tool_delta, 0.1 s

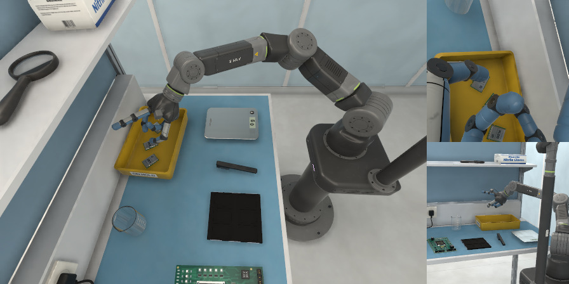R -248 529 399, -61 66 -44, -59 0 81, 35, tips 0 -26 138, 115 0 129, 0 25 137, 19 0 99. Camera 1582, -6 82 57, 100 7 0

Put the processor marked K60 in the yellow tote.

R496495491498500501521t500489501i500500500m500515504r372500536
